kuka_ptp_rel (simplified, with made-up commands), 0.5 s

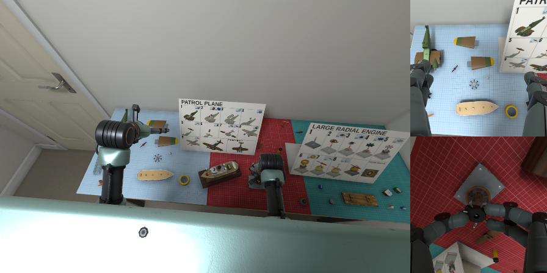R joints -11 -5 100 -13 -84 -43, 369 -242 77, 7 -14 -99, 74 68 -4, 20, tips 0 -21 129, 12 15 131, -12 17 131. L joints -10 5 136 0 -88 90, 460 261 318, 61 6 -79, -2 -100 -9, 126, tips 0 75 145, 12 -74 147, -12 -74 147. Torso joints 937. Base. Camera 119 5 863, 51 4 -86, 8 -100 0

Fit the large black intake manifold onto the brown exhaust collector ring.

R: PTP_REL {A1 0.30, A2 0.34, A3 -2.50, A4 0.26, A5 2.11, A6 0.58}
R: GRIP(5.5)
